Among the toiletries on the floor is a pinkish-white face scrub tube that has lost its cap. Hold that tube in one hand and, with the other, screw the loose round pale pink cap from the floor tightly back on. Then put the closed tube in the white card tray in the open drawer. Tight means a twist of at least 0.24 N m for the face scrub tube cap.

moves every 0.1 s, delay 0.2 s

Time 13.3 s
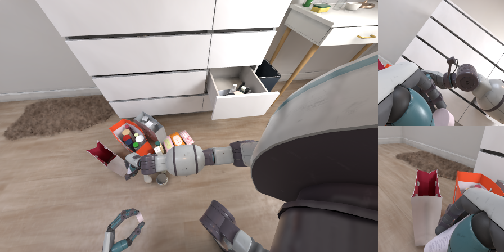C555 R416691306459587472439496579038t522528653i531585655m505587655e572636313 L443674246575518564557531424031t521469653i529416654m505418655e405596116

R528473504490493517500 L496491513504497492500
R530475502490493517500 L496490514503497493500
R532476501490494516500 L496489516503497493500
R533477499490494516500 L496489517504498493500
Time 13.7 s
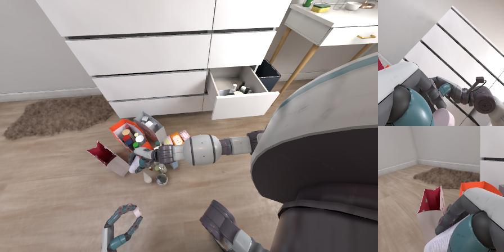C555 R427678307444571457433492573038t522528653i531585655m505587655e591626320 L441670251574506567563528428031t521469653i529416654m505418655e406599119

R534477497491493516500 L497489518504498493500
R536477495491493516500 L496489519503497493500
R537476493490493516500 L497488521503497493500
R539476491490493517500 L498488521503498494500
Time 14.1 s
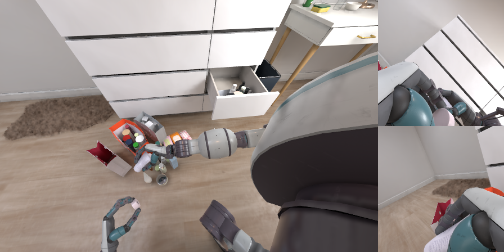C555 R442666305434548442428484568038t522528653i531585655m505587655e606615324 L439664260571494570569524432031t521469653i529416654m505418655e407603123

R537478490491494516500 L498490519503498494500
R534480489492495513500 L499491517502498495500
R527483490493496510500e516489497 L499493513502498497500
R519488492495496508500e510493497 L499495509501499498500
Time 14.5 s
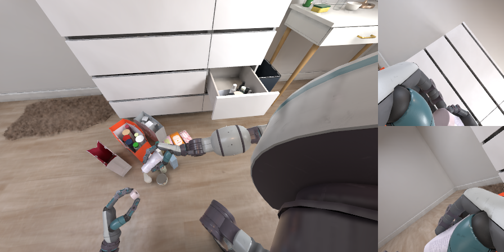C555 R456656301432528432427477564038t522528653i531585655m505587655e617607324 L438659267569486571572522434031t521469653i529416654m505418655e408607127

R511494495497497505500e505497499 L500498505
Re501498501
hold
R500500500 L500499500
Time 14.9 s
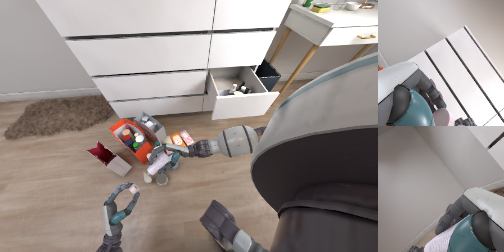C555 R463651298433517428427474563038t522528653i531585655m505587655e620605323 L437657271568483572573520435031t521469653i529416654m505418655e408608129

hold
hold
L504499506500503501500
L508497513500506502500
